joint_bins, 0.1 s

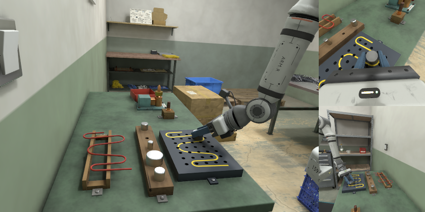R joints 3 27 141 -148 43 -7, 545 -107 51, 70 -40 -59, -50 -87 0, 37. Torso joints 491. Camera 633 582 371, 8 -94 -33, -99 -11 7

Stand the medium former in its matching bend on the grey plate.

128 128 128 128 128 128 121 128
